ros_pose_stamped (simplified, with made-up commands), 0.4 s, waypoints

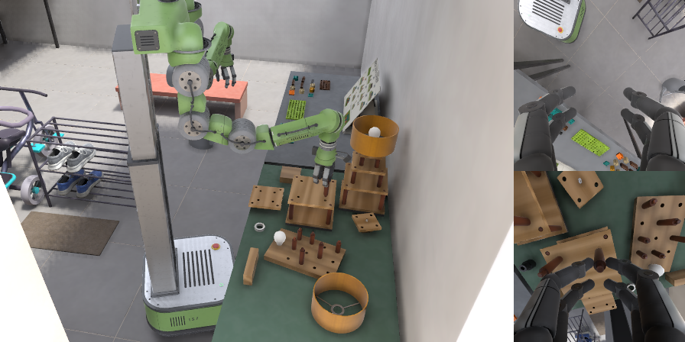R 536 -261 214, -1 0 -100, -58 -81 0, 16, tips 18 -15 147, 18 17 147, -18 14 146, -18 -16 146. L 267 541 265, 0 0 -100, -37 93 0, 69, tips 18 43 147, 18 -43 147, -18 -43 146, -18 43 147. Base. Camera 48 -1525 1228, 15 79 -59, 98 -18 1
right_pose: {position: {x: 0.5359, y: -0.2613, z: 0.2140}, orientation: {x: 0.952, y: -0.307, z: -0.003, w: 0.000}}
right_gripper: {position: 0.0158}
right_thumb: {thumb_x: 0.0184, thumb_y: -0.0150, thumb_z: 0.1471}
right_index: {index_x: 0.0184, index_y: 0.0168, index_z: 0.1469}
right_middle: {middle_x: -0.0184, middle_y: 0.0140, middle_z: 0.1461}
right_ring: {ring_x: -0.0184, ring_y: -0.0156, ring_z: 0.1464}
left_pose: {position: {x: 0.2665, y: 0.5408, z: 0.2649}, orientation: {x: 0.189, y: -0.982, z: 0.000, w: 0.001}}
left_gripper: {position: 0.0692}
left_thumb: {thumb_x: 0.0184, thumb_y: 0.0425, thumb_z: 0.1466}
left_index: {index_x: 0.0184, index_y: -0.0426, index_z: 0.1466}
left_middle: {middle_x: -0.0184, middle_y: -0.0431, middle_z: 0.1461}
left_ring: {ring_x: -0.0184, ring_y: 0.0427, ring_z: 0.1468}
base: {forward: 0.0000, left: 0.0000, turn_left: 0.000}

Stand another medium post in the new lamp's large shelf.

right_pose: {position: {x: 0.5357, y: -0.2622, z: 0.2081}, orientation: {x: 0.952, y: -0.307, z: -0.001, w: -0.001}}
right_gripper: {position: 0.0128}
right_thumb: {thumb_x: 0.0184, thumb_y: -0.0130, thumb_z: 0.1463}
right_index: {index_x: 0.0184, index_y: 0.0153, index_z: 0.1464}
right_middle: {middle_x: -0.0184, middle_y: 0.0136, middle_z: 0.1464}
right_ring: {ring_x: -0.0184, ring_y: -0.0152, ring_z: 0.1466}
left_pose: {position: {x: 0.2665, y: 0.5406, z: 0.2651}, orientation: {x: 0.189, y: -0.982, z: 0.000, w: 0.001}}
left_gripper: {position: 0.0698}
left_index: {index_x: 0.0184, index_y: -0.0430, index_z: 0.1459}
left_ring: {ring_x: -0.0184, ring_y: 0.0421, ring_z: 0.1461}
